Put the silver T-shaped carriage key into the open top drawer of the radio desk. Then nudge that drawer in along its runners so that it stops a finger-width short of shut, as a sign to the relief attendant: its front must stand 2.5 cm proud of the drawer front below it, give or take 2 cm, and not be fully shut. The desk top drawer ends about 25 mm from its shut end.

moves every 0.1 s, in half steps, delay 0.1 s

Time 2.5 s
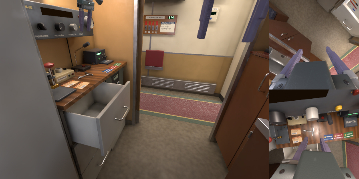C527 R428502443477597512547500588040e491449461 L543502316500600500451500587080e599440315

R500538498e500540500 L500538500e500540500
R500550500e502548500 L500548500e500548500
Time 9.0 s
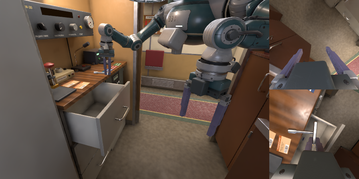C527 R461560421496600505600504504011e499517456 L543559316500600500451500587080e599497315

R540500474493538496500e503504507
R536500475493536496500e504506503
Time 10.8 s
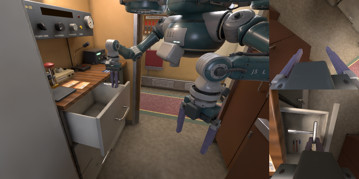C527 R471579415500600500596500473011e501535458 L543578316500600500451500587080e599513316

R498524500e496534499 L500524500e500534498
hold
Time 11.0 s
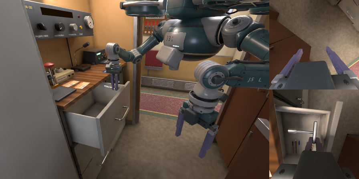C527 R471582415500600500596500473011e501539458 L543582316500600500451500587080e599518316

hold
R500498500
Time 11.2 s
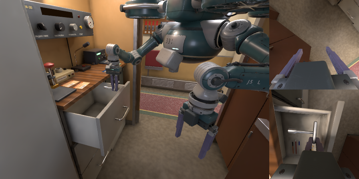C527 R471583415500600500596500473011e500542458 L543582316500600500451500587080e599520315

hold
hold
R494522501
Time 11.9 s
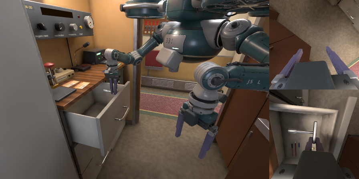C527 R468591415501600500596500473011e501543458 L543582316500600500451500587080e599520315

R476594507
R489592504
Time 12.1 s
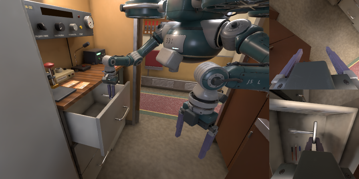C527 R464601417501600500596499473011e502543457 L543582316500600500451500587080e599520315

R496584501
R498564500
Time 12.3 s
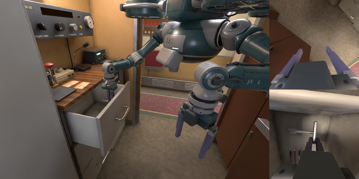C527 R463611417501600500596499473011e503544454 L543582316500600500451500587080e599520315

R498542498
R498532500
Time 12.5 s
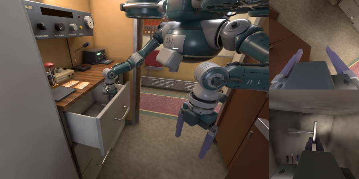C527 R463618417500600500596500473011e504545452 L543582316500600500451500587080e599520315

R498530500
R500526500
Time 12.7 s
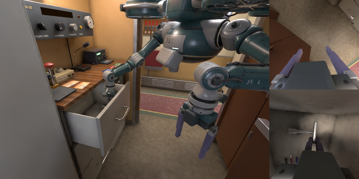C527 R463622417500600500596500473011e504544450 L543582316500600500451500587080e599520315

R502526500500500500519
R502520502
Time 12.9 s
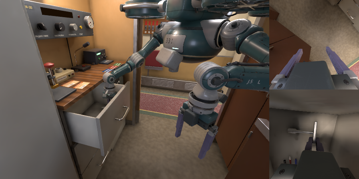C527 R462624417500600501596500473012e504544447 L543582316500600500451500587080e599520315

hold
hold
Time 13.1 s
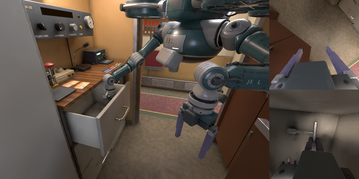C527 R462626417500600501596500473012e504543445 L543582316500600500451500587080e599520315

hold
R500500500
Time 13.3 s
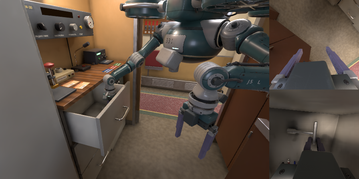C527 R463626417500600501596500473021e504543445 L543582316500600500451500587080e599520315

hold
hold
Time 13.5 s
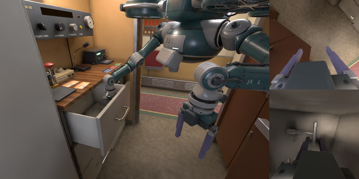C527 R463627417500600500596500473030e504543446 L543582316500600500451500587080e599520315

R500472500
R500440500
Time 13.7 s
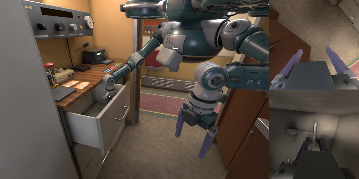C527 R463626417500600500596500473030e504543446 L543582316500600500451500587080e599520315

R500412502e493504552
R502398500500498500500e487492544
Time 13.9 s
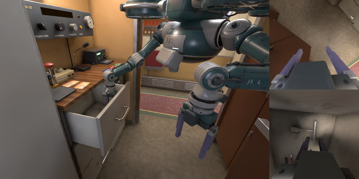C527 R463618417500600500596500473030e504544450 L543582316500600500451500587080e599520315

R500388500500490500500
R500386500500482498500
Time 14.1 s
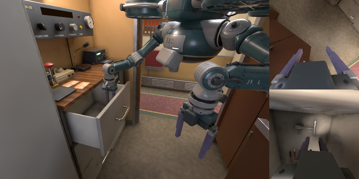C527 R463607417499600500597501474030e503544455 L543582316500600500451500587080e599520315

R500390500500472498500
R502394500500466498500
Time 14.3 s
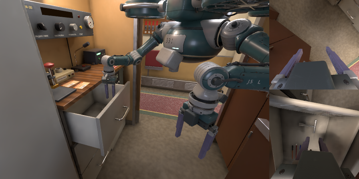C527 R463595417499600500598501482030e501542458 L543582316500600500451500587080e599520315

R504398499500462498500
R509406498502462500500e468456508
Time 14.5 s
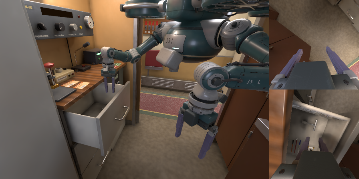C527 R463585417499600500600501494030e498539458 L543582316500600500451500587080e599520315

R522420492504462503500e468452516
R539440490505462505500e474456517
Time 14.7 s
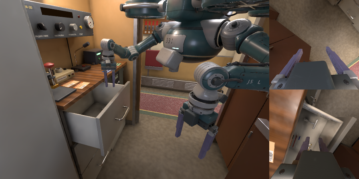C527 R464575416498600500600502509030e495535459 L543582316500600500451500587080e599520315

R559464484509464506500e481466512 L500500500
R574482481511466508500e487476503
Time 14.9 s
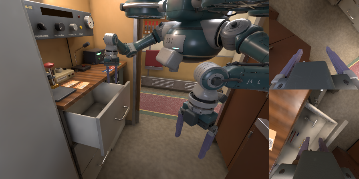C527 R469569415496600502597504522030e492530461 L543582316500600500451500587080e599520315

R585494477510466510500e489480492
R589502476510466510500e492482480
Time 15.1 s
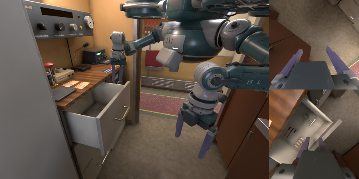C527 R477568413491599505594507534030e491528462 L543582316500600500451500587080e599520315

R587512477510466510500e494488470
R576522477508466510500e499496465
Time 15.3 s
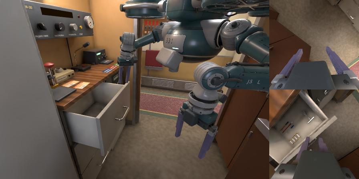C527 R486568411486599508588509546030e490526460 L543582316500600500451500587080e599520315

R555544481505468507500e501500476
R533562489504470503500e504506493
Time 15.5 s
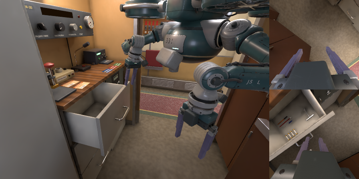C527 R493571409481598508581511557030e490525456 L543582316500600500451500587080e599520315

R507564497502476500500e506514509
R485556503500482500500e506514522
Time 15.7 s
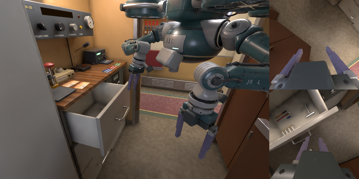C527 R496578408479597508575511565030e490526455 L543582316500600500451500587080e599520315

R465538509498490500500e500502529
R450518514
